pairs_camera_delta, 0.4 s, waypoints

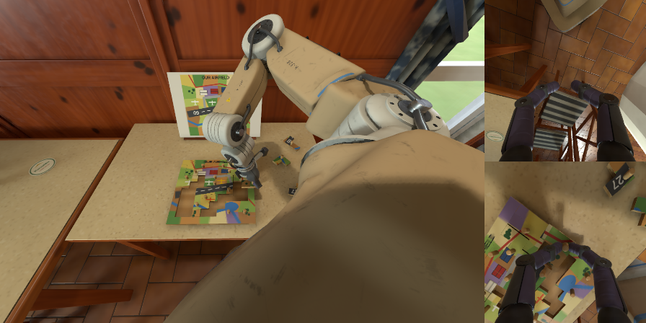R 40 73 617, 22 45 87, 60 64 -48, 7, tips 0 -12 146, 0 12 146. L -438 443 243, 0 61 79, 37 73 -57, 18, tips 0 17 146, 0 -17 146. Base. Head -51 52. Camera 613, 0 -61 -79

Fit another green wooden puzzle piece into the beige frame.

R: position x=-35 y=+39 z=-6 rotation rx=-0.6 ry=+0.5 rz=+0.5 grip=-7 thumb thumb_x=+0 thumb_y=+9 thumb_z=-4 index index_x=+0 index_y=-15 index_z=-6 | L: position x=+0 y=+1 z=+0 thumb thumb_x=+0 thumb_y=+0 thumb_z=+0 index index_x=+0 index_y=+0 index_z=+0 | base forward=+0 left=+0 turn_left=+0.0 | head pan=+0.1 tilt=+0.0
